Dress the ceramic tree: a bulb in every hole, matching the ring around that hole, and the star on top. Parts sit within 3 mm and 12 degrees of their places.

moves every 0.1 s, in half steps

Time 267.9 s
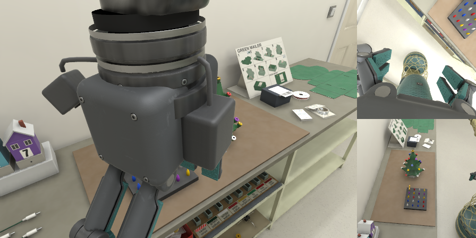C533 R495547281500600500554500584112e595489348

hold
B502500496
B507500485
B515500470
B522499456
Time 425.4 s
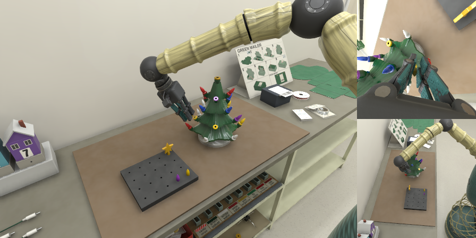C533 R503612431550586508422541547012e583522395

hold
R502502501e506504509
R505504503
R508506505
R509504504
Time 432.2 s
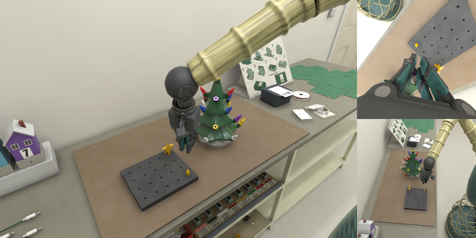C533 R502610385504598518410495544012e606498381

R552436560520500494500
R552436560520500494500
R551438562520500494500
R550444566520500494500e549478477
R550454570520500494500e544484483
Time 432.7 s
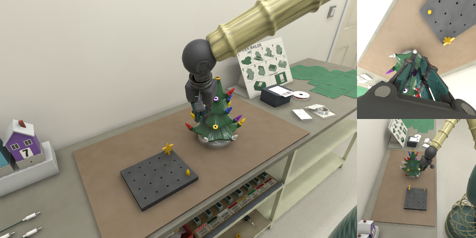C533 R516593402508593536410491543012e621490374

R548466572519500496500e538486486
R541480565517500497500e527488489
R531490551514500497500e515492491
R520496535509500497500e508496495
R510500521507500497500e501498498
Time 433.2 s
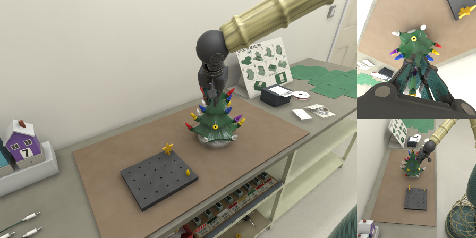C533 R526588417510587548410488541012e628487372

hold
hold
hold
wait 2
R501500503
R501502506
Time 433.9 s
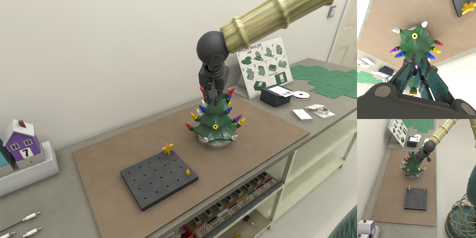C533 R527588419511587549410488541012e627487372

R503504509
R503504509
R501506506
R499508504
R499510504
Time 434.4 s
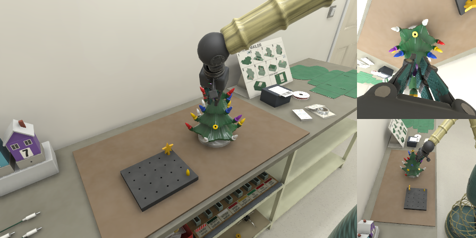C533 R527590421511587549410488541012e627488373

R501510506
R501510506
R501510506
hold
hold
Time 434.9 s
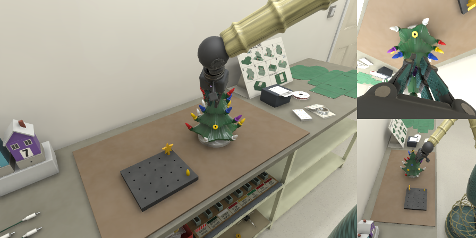C533 R528592422511587549410488541012e627488374

R500500500500500500513
hold
hold
hold
hold
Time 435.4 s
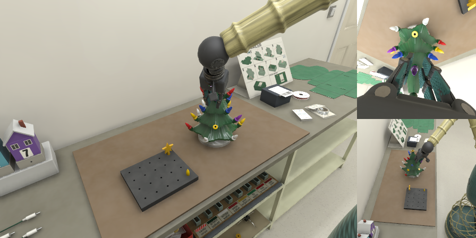C533 R528592422511587549410488541025e627489374

R499488494
R495476485
R489468469498502503500
R479468455494506506500e502494487
R468480443490512508500e488498492
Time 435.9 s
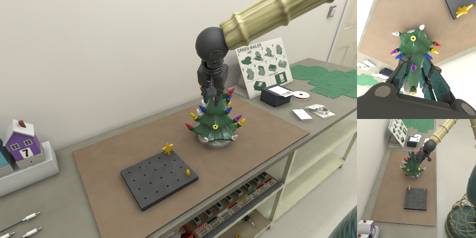C533 R525586416510588547411487543025e628487371

R459500435486516510500
R452526431482518512500
R449546431480520513500
R451562439478522512500
R452572445478522512500e453528532
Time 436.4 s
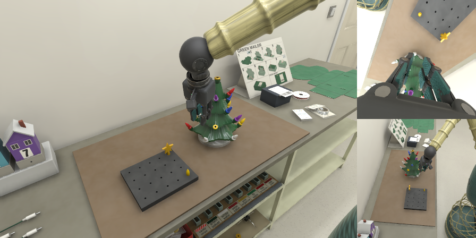C533 R512596397507595529423487562025e617489371

R454578446478522512500
R456580447476522511500
R457582448476524511500
R459584449477524509500
R467576455480520506500
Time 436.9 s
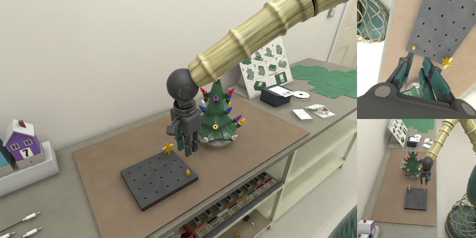C533 R501615385503599510437494578025e603497379

R474562464482516505500e468534531
R482542476488512504500e481526526
R490526486493506503500
R495510492496502502500
hold
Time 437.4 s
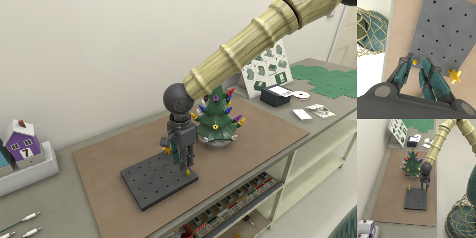C533 R497625379500600500445500583025e597503384

R500500500
hold
hold
R501526498
R503552499
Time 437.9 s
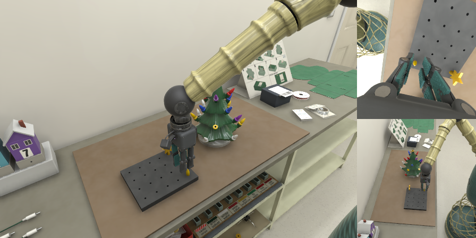C533 R497629378500600500445500583025e597504384

R500564500
R499556502
R501538498
R500520500
R500506500
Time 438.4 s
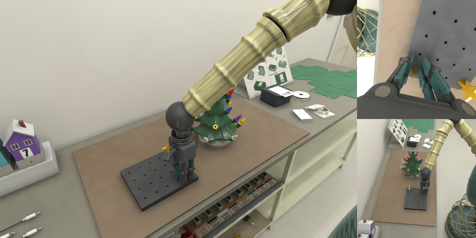C533 R497640379500600500445500583025e591508385

hold
hold
R500500500500500500475
hold
hold
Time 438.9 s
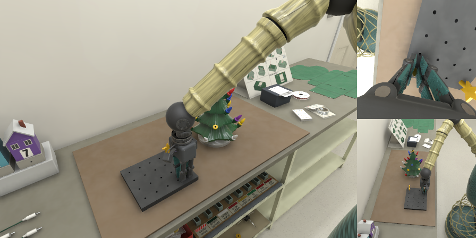C533 R497640379500600500445500583012e591508385

hold
hold
hold
R500484500
R502464501502500501500e519488496
R507444507507502500500e528472483
